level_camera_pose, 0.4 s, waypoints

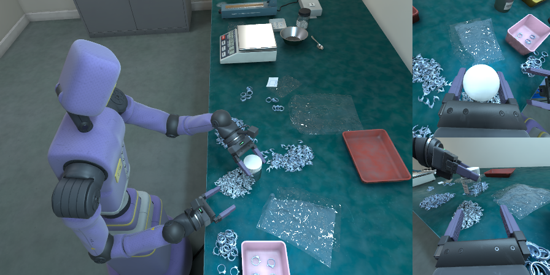R -10 802 421, 83 1 55, 55 0 -83, 68. L 90 762 510, 55 56 -63, -75 0 -66, 56. Camera 881, -6 77 64, 100 8 0
R497701355583501555555500417068 L522690377555556437425500434056

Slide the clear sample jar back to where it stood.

R495701354583500555555499417068 L534691399567556451441499419046
